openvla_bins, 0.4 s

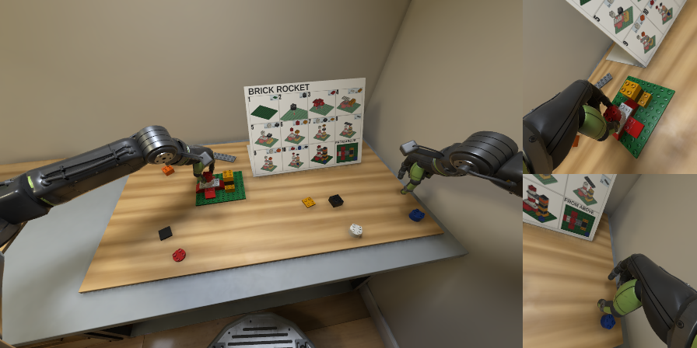R 410 25 561, -1 69 72, 31 -68 66, 27, tips 15 17 125, 15 76 125, 7 43 74, -10 40 66, -21 40 59. L -172 5 615, 0 69 73, -33 69 -65, 14, tips 15 -27 124, 16 -67 125, 6 -45 63, -10 -43 57, -21 -42 52. Base. Head -2 46. Camera 525, 0 -70 -72

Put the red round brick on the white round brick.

128 128 127 128 128 128 74 128 128 128 128 128 128 128 128 128 128 128 128 128 128 128 127 132 130 127 127 128 0 128 128 128 128 129 127 128 127 127 128 128 128 128 128 127 128 128 128 128 128
